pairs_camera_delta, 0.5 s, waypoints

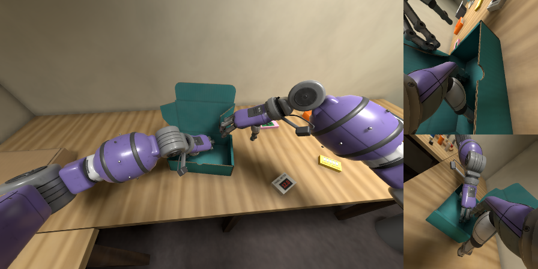R 129 6 478, -6 51 85, -99 -14 1, 91, tips 15 -6 124, 21 99 126, 4 100 126, -12 97 122. L -11 79 567, -13 42 90, -89 34 -29, 96, tips 13 13 122, 20 -107 124, 4 -106 126, -13 -107 122. Base. Head 0 46. Camera 475, 0 -69 -72

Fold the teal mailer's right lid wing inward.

R: position x=+25 y=+6 z=+0 rotation rx=-6.3 ry=-4.5 rz=+3.3 grip=-1 thumb thumb_x=+0 thumb_y=+1 thumb_z=+0 index index_x=+0 index_y=-1 index_z=+0 middle middle_x=+0 middle_y=+0 middle_z=+0 ring ring_x=-1 ring_y=+4 ring_z=-2 | L: position x=-1 y=+7 z=+6 rotation rx=-0.4 ry=-0.4 rz=-0.5 grip=-6 thumb thumb_x=+3 thumb_y=-5 thumb_z=+2 index index_x=+3 index_y=+5 index_z=+2 middle middle_x=+0 middle_y=+0 middle_z=+0 ring ring_x=-1 ring_y=-2 ring_z=-1 | base forward=+0 left=+0 turn_left=+0.0 | head pan=+0.1 tilt=+0.0
